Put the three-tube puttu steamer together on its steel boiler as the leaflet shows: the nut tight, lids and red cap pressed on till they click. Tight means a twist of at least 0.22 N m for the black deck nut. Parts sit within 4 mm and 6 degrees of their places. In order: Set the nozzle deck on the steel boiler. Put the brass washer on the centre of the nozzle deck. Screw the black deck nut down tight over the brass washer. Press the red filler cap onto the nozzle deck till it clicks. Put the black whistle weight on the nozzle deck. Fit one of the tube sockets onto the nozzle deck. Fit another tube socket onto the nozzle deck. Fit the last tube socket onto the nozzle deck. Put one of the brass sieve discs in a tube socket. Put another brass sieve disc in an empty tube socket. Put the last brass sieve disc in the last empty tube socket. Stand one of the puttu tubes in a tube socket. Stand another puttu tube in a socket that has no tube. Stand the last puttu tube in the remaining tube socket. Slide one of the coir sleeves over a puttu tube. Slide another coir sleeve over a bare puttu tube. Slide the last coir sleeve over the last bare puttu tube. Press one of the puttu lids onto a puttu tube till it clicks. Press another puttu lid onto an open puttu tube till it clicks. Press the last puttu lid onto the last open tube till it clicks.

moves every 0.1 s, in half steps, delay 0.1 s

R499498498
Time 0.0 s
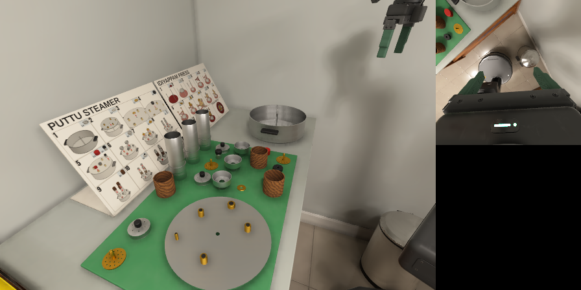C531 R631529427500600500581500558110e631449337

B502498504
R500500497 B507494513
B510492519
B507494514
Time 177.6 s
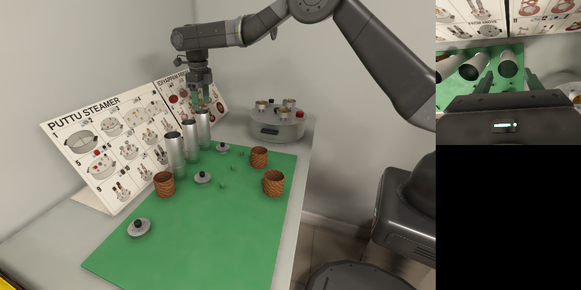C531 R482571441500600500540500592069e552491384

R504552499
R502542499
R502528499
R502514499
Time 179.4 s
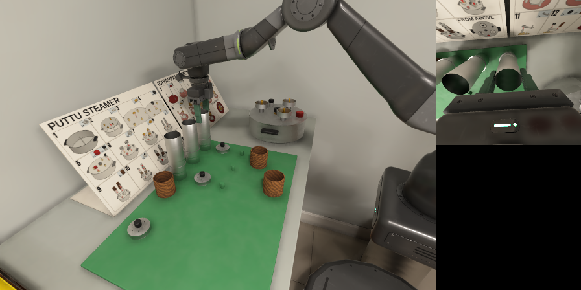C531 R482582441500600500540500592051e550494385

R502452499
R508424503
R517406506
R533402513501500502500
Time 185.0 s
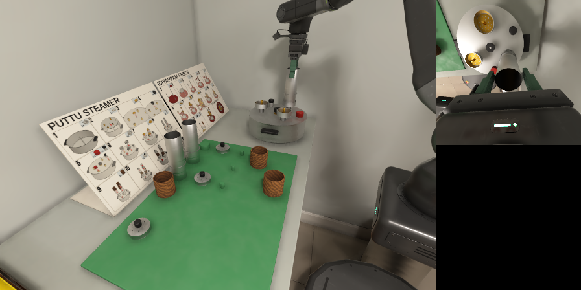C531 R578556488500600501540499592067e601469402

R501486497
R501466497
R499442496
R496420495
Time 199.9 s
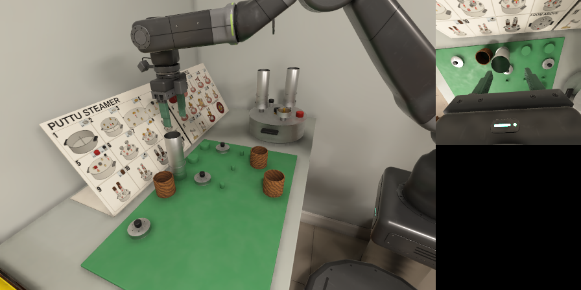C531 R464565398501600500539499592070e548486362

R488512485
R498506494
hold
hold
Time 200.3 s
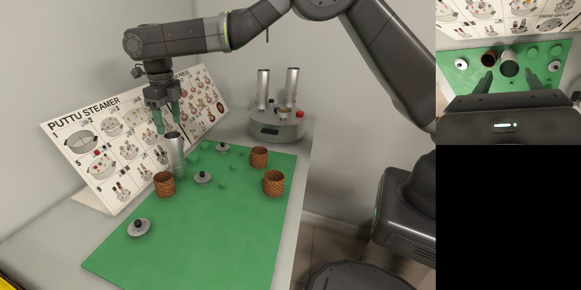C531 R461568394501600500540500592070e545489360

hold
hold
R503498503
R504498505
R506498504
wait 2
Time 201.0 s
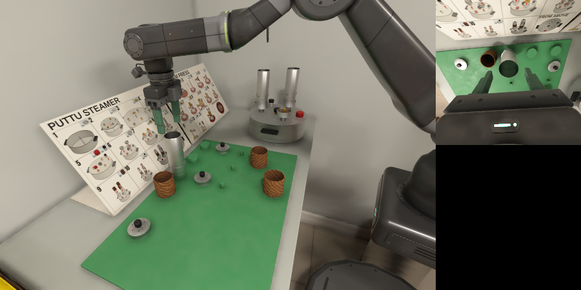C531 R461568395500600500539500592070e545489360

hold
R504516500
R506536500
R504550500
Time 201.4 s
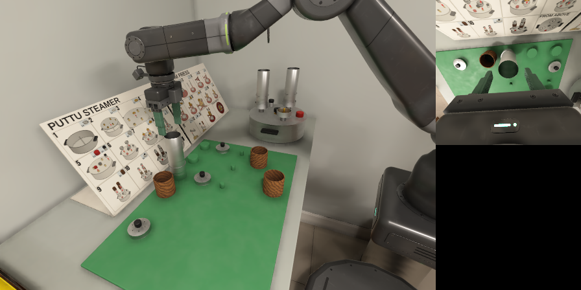C531 R462571395500600500539500592070e545489360

R503552501
R504544500
R504528499
R502512499
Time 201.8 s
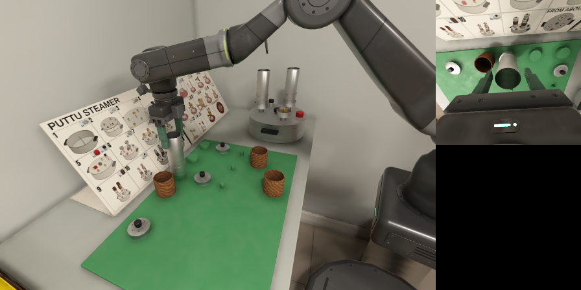C531 R462581395501600500539500592070e543492361

hold
R503498501
R504498500501500502460
R503498501501500502460
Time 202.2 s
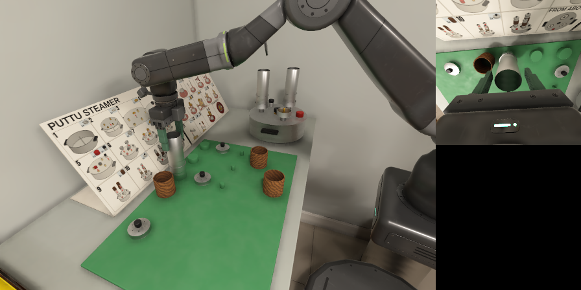C531 R462582395500600500539500592070e542492361

R502496499500500500460
hold
R503498501500500500460
R503498501500500500490
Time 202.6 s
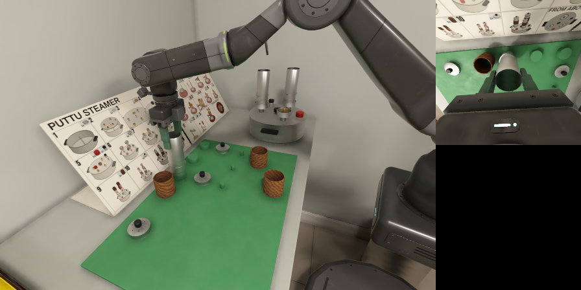C531 R462582395500600500539500592051e542492361

R503498501500500500490
R503498501500500500490
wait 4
R503476501
R505452502
R517436506
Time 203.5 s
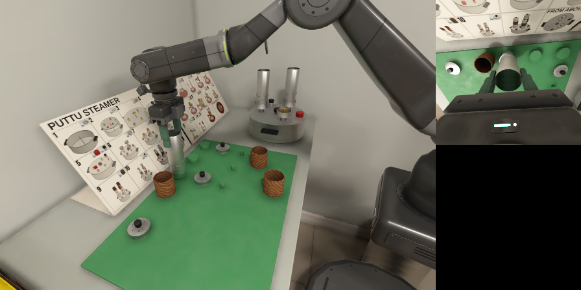C531 R462579395501600500539500592051e543492361

R532436515501500502500
R555448532
R575462544501500502500
R586470550501500502500
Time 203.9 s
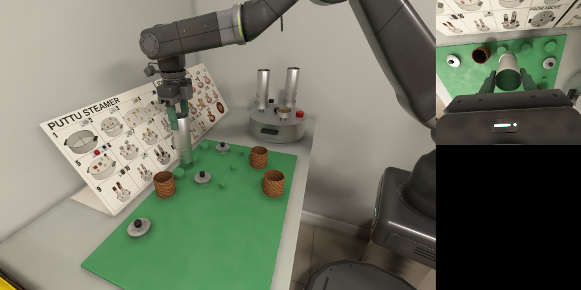C531 R471568400499600501539500592051e550483362

R589470551501500502500
R590472553501500502500
R590472553501500502500
R589472551501500502500
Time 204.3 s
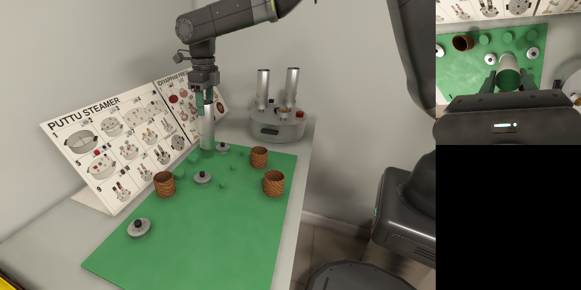C531 R490562412497600501539500592051e564471366

R589472551501500502500
R590472553501500502500
R591472552501500502500
R591472550503500501500
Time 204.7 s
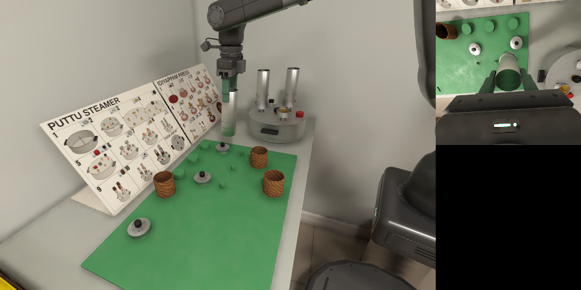C531 R510556424495600501539501592051e577463368

R589472551503500501500
R589472551501500502500
R589474551501500502500
R589474551503500501500
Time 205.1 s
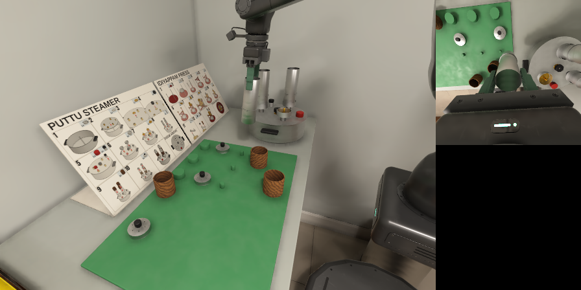C531 R529551435494600502539501592051e590458370

R589472551503500501500
R588472549501500502500
R588472549501500502500
R586474550501502502500
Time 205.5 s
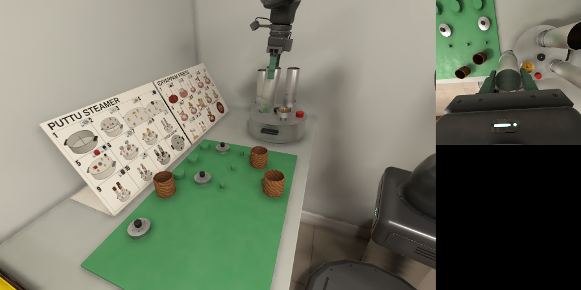C531 R549545447492600503539501592051e600455372

R580476546503502501500
R566484536503500501500
R550496528
R530512516
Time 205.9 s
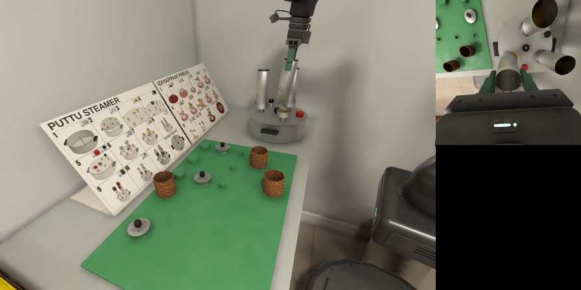C531 R565541456490599504540500592051e606453373

R513524506
R504516499
hold
hold
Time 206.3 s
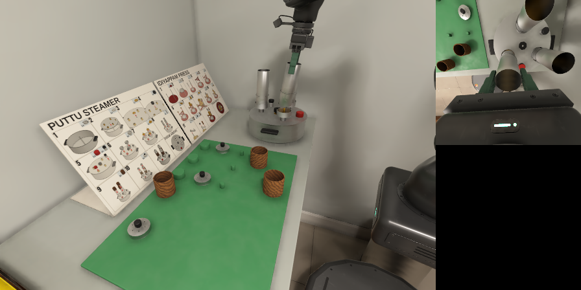C531 R568545458491600504540500592051e607454376

R501498497
hold
hold
R500498496
R498498494
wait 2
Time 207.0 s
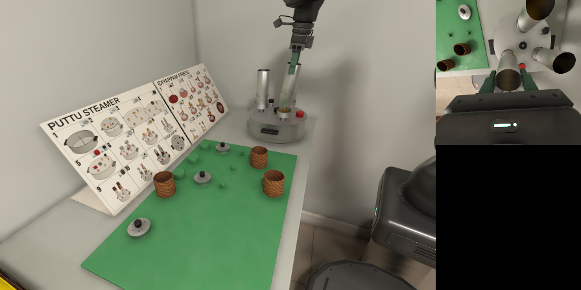C531 R567545458491599504540500592051e607454375

R501498497
hold
R501506497
R501518497
R501524497
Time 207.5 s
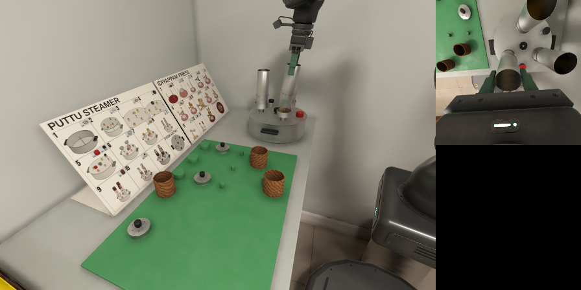C531 R567547458491599504540500592051e607454376

R501520497
R503514497
R507506495
R503502497499500498500
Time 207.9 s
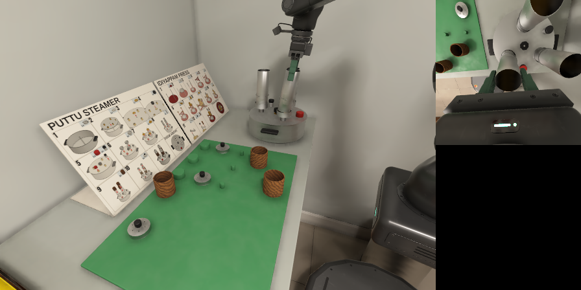C531 R567551458491599504540500592051e606455377

R496502500498500494500
R489506504496500489500
R485510506495500487500
R486512503496500489500
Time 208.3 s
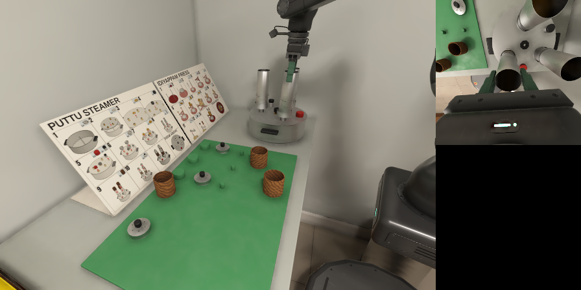C531 R566553458497600502540500592051e603456379

R494512500
R499508498
R503504497
hold
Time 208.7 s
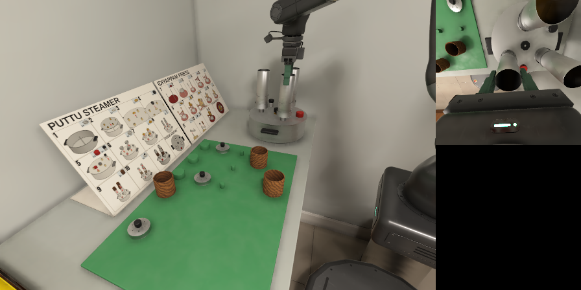C531 R565555459500600500539500592051e600458382

hold
hold
R501500497500500500516
hold
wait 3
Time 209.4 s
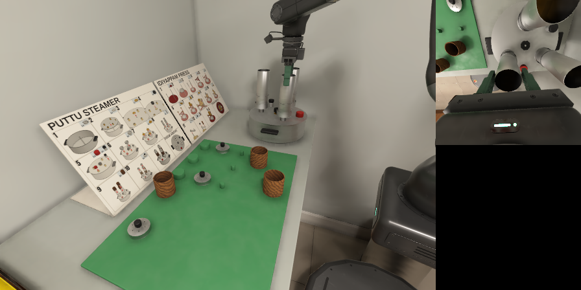C531 R565556459500600500539500592067e600458382

hold
R501486497
R501464497
R500438496
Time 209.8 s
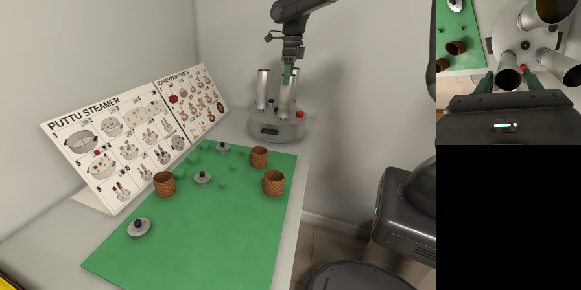C531 R565554459500600500539500592067e600458382

R498420494
R492426484
R481454469
R470486450500500500503
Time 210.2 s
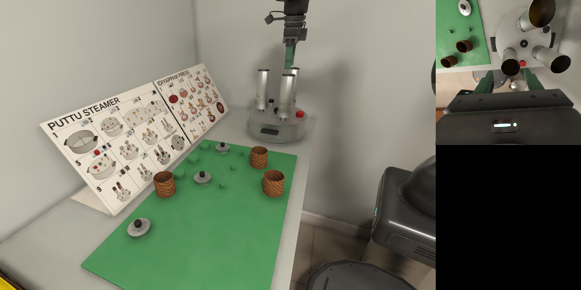C531 R563539456500600500539500592067e603456377

R458516431
R452536420500500500504
R448546417
R448548417
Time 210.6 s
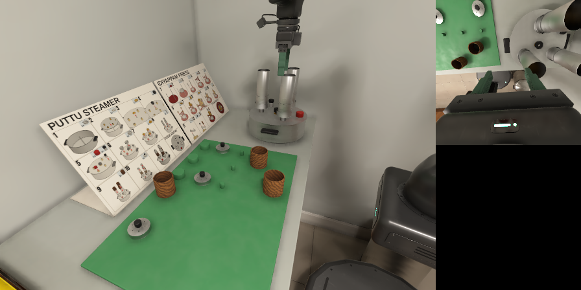C531 R555542444501600500540499592071e602453370

R451546418
R451548418499500503503
R452552420
R454560428
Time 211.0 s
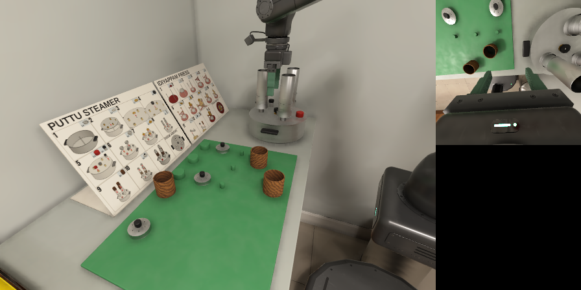C531 R542555424500600500540500592074e599453364

R460572436500500500500
R469584448
R476594460
R486594475
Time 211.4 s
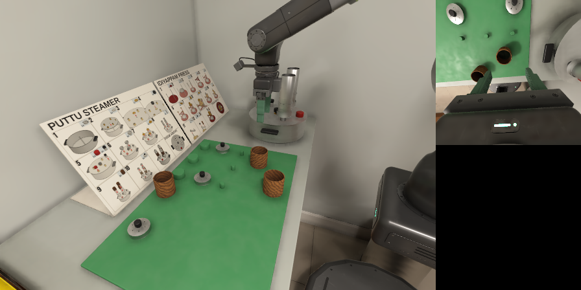C531 R533572411501600500540499592074e590456363

R495590487
R500574496
R502550499
R502528499
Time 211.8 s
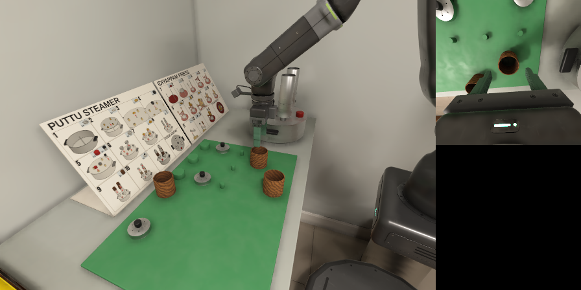C531 R532591408501600500540500592074e579462367

hold
hold
hold
hold
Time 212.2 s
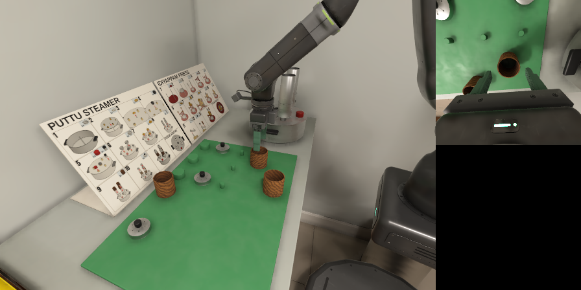C531 R532593408500600500540500592074e576464368

hold
R503498501
R503498501
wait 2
R502516499
R502536499
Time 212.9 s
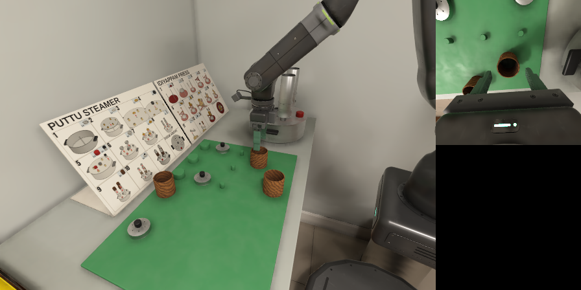C531 R532593408500600500540500592074e576464368

R500548500
R500550500
R502540499
R504526499
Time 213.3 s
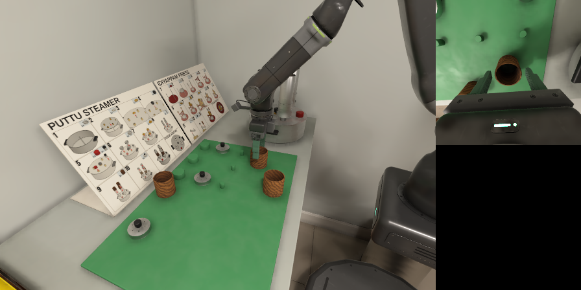C531 R532601409500600500540500592074e570468371

R504512499
hold
hold
R500498500500500500460
R500498500500500500460
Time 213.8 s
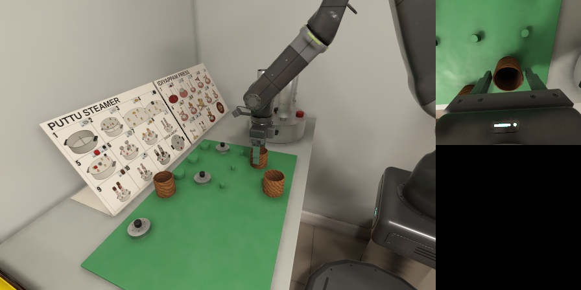C531 R532606408500600500540500592074e568470372

R502498499500500500460
R502498499500500500460
R502500499500500500490
R502500499500500500490
R502498499501500502490
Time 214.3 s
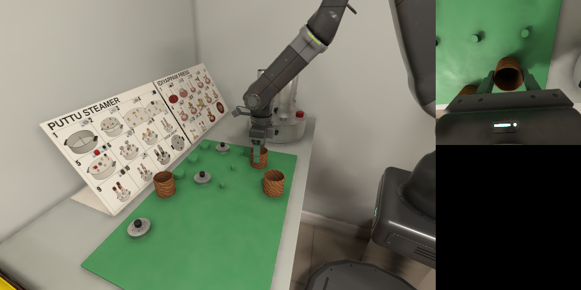C531 R532606409500600500540500592059e568470372

hold
R502500499500500500500
hold
hold
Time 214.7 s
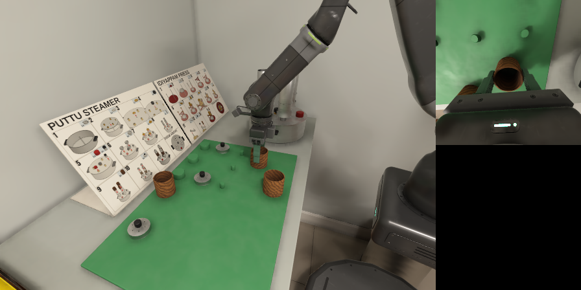C531 R532606409500600500540500592059e568470372

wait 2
R502478499
R502452499
R502424499
R500406500
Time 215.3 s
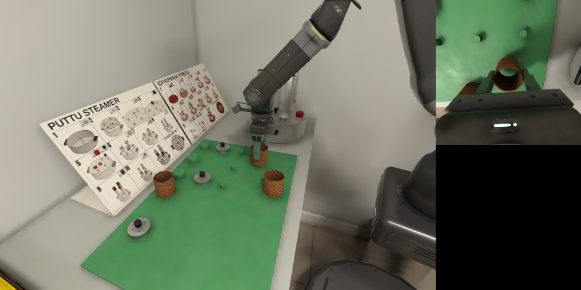C531 R532601409500600500540500592059e571468371

R500398500
R502398499
R502396499
R503396501
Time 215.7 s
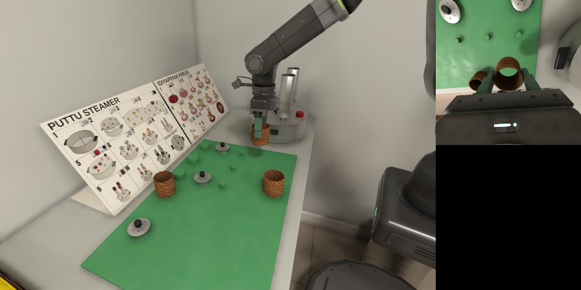C531 R532580409500600500540500592059e584459364

R507398508
R513402516
R521408531501500502500
R529416547
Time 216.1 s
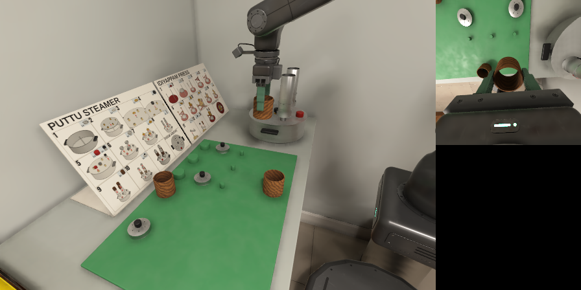C531 R533557410500600500539500592059e596453359

R539432562501500502500
R546448572501500504500
R550462579501500504500
R553472585503500503500
